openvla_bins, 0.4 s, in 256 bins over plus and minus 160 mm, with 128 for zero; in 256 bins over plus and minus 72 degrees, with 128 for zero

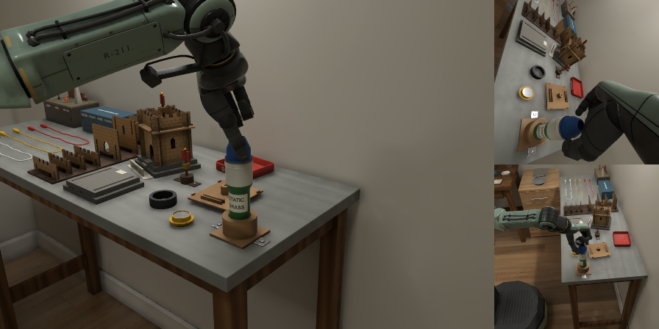R -17 -36 770, 35 86 37, -17 -33 93, 36, tips 20 18 148, 20 94 150, 8 52 89, -13 48 80. Base. Camera 405, -1 -94 -34

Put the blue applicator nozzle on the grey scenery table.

128 131 129 128 128 128 78 128 129 128 128 127 128 128 128 128 128 129 128 128 128 128
